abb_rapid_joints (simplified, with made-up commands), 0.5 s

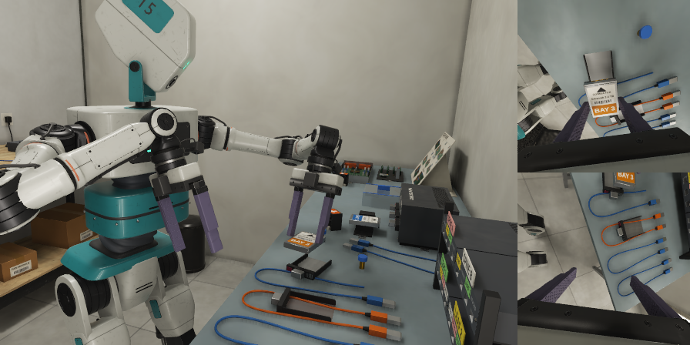R joints 79 42 -62 128 -103 104 -3, 417 -138 150, 33 9 -94, 94 -16 31, 128. L joints 74 43 -62 92 92 -92 -40, 506 162 107, 2 -34 -94, 100 5 0, 69. Torso joints 356. Base. Camera 968 -674 478, -58 78 -22, 80 60 4
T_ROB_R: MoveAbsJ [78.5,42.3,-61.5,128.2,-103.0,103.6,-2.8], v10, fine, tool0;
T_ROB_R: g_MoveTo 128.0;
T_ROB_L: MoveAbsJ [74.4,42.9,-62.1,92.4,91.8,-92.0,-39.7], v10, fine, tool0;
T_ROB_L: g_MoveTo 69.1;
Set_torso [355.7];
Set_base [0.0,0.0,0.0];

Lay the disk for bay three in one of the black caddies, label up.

T_ROB_R: MoveAbsJ [78.5,42.4,-61.5,128.3,-103.0,103.5,-2.8], v10, fine, tool0;
T_ROB_L: MoveAbsJ [69.8,41.4,-63.9,92.6,87.9,-87.3,-40.0], v100, fine, tool0;
T_ROB_L: g_MoveTo 59.1;
